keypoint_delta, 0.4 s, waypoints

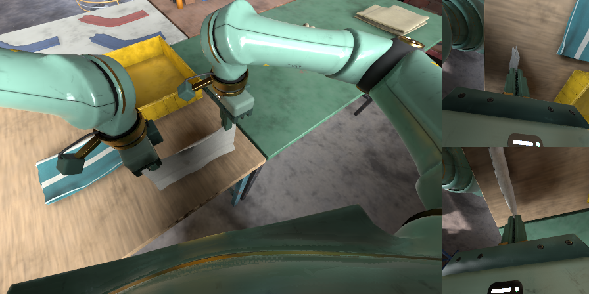R 15 348 265, 0 100 -1, -55 0 83, 3. L -154 349 155, -1 100 -1, -55 0 84, 3. Base. Camera 1288, 0 87 49, 100 0 0

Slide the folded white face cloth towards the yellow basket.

R440587590529489456525500462 L442586589526500462531489456
